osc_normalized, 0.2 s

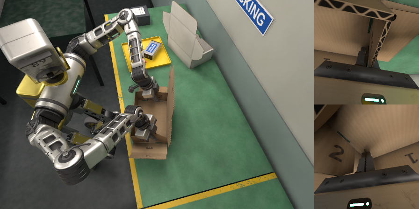R 493 -144 26, 42 -11 -90, 24 97 -1, 2. L 473 78 20, 37 0 -93, -3 100 -1, 12. Base. Camera 537 -459 881, -6 50 -86, 99 12 1

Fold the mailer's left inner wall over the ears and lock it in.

[0.000, 0.000, 0.000, 0.000, 0.000, 0.000, 1.00, 0.000, 0.000, 0.000, 0.000, 0.000, 0.000, 0.78, 0.000, 0.000, 0.000]
